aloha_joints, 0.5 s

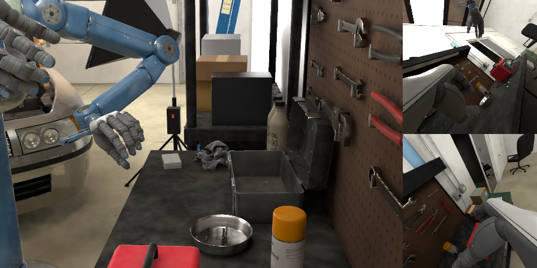R joints 57 26 -29 113 38 -86 102, 823 -66 504, 36 78 -51, 86 -49 -15, 136, tips 21 -16 175, 30 148 177, 6 149 178, -18 150 173, -40 147 146. L joints 6 74 -73 142 108 72 -83, 480 277 133, 81 6 -58, -58 24 -78, 40, tips 21 -36 177, 30 -97 178, 6 -97 178, -18 -98 173, -39 -100 155. Torso joints 393. Camera 1545 -371 596, -71 63 -31, 66 75 -1
[0.113, 1.288, -1.266, 2.475, 1.879, 1.261, -1.456, 0.29, 0.021, -0.036, 0.177, 0.030, -0.097, 0.178, 0.006, -0.097, 0.178, -0.018, -0.098, 0.173, -0.039, -0.100, 0.155, 0.999, 0.455, -0.504, 1.966, 0.658, -1.503, 1.778, 1.00, 0.021, -0.016, 0.175, 0.030, 0.148, 0.177, 0.006, 0.149, 0.178, -0.018, 0.150, 0.173, -0.040, 0.147, 0.146, 0.393]

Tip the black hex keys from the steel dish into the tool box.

[0.181, 1.202, -1.208, 2.440, 2.009, 1.242, -1.502, 0.29, 0.021, -0.036, 0.177, 0.030, -0.097, 0.178, 0.006, -0.097, 0.178, -0.018, -0.098, 0.173, -0.039, -0.100, 0.155, 0.999, 0.454, -0.504, 1.965, 0.658, -1.503, 1.777, 1.00, 0.021, -0.015, 0.175, 0.030, 0.148, 0.177, 0.006, 0.149, 0.178, -0.018, 0.150, 0.173, -0.040, 0.147, 0.146, 0.393]
